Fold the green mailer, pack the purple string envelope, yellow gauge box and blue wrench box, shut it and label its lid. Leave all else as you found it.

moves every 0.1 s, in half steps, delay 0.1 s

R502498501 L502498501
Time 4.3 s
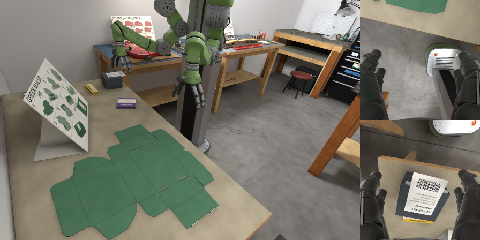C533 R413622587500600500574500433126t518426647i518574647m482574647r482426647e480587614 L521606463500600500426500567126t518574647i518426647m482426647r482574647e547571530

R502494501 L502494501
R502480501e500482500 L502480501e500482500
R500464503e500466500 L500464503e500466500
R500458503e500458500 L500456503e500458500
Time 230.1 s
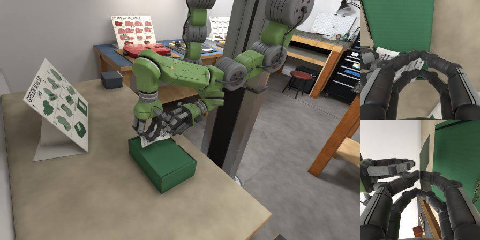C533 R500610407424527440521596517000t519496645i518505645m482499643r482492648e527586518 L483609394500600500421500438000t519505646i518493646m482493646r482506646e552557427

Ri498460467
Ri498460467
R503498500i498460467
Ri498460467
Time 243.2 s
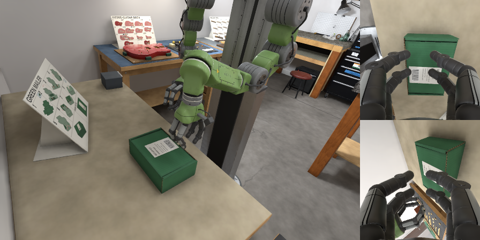C533 R502601437451552430553582523019t519483646i518518647m482518646r482482647e520575557 L516604385500600500421500439032t519524647i518476647m482477647r482524647e574561432

hold
hold
hold
hold
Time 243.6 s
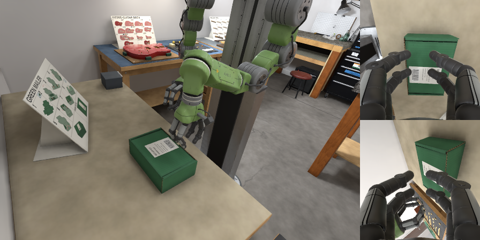C533 R501601437451552430553582523019t519483646i518518647m482518646r482482647e520575557 L516603385500600500421500439030t519523646i518477647m482477647r482523647e574561432

hold
hold
hold
hold
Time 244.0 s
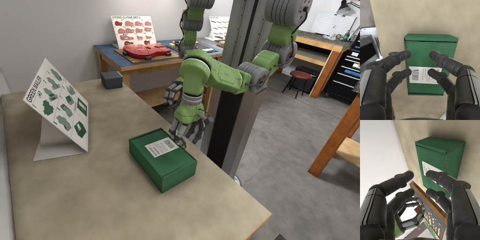C533 R502601437451552430553582523019t519483646i518518647m482518646r482482647e520575557 L516603385500600500421500439030t519523646i518477647m482477647r482523647e574561432

done
